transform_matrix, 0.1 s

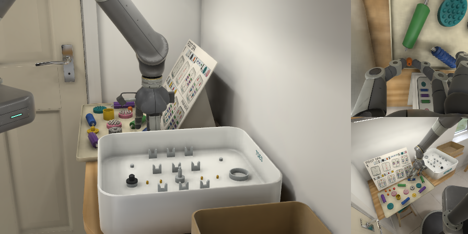R 381 398 35, -4 4 -100, -73 68 5, 12, tips 0 -19 175, 30 113 166, 0 16 177, -30 113 166. Base. Camera 1130 -534 539, -55 77 -34, 81 58 0
matrix: -0.678 -0.734 -0.040 0.381 -0.735 0.677 0.036 0.398 0.001 0.054 -0.999 0.035; gripper: 0.012; thumb: 0.000 -0.019 0.175; index: 0.030 0.113 0.166; middle: 0.000 0.016 0.177; ring: -0.030 0.113 0.166
base: 0.000 0.000 0.000

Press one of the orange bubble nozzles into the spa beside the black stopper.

matrix: -0.675 -0.737 -0.039 0.384 -0.738 0.674 0.037 0.393 -0.001 0.053 -0.999 0.067; gripper: 0.000; thumb: 0.000 -0.009 0.172; index: 0.030 0.105 0.171; middle: 0.000 0.001 0.172; ring: -0.030 0.105 0.171
